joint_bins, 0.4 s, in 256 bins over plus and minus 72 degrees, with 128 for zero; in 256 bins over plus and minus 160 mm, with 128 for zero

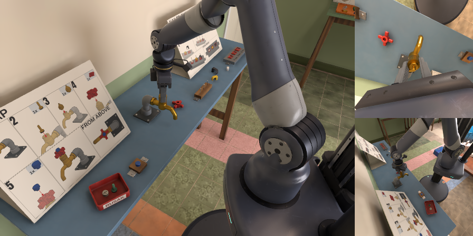R joints 49 42 85 0 53 123, 370 -358 126, 0 0 -100, -13 99 0, 30. Torso joints 548. Camera 352 394 686, -4 -75 -66, -100 1 6

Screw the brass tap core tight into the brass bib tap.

128 128 128 127 128 192 0 128
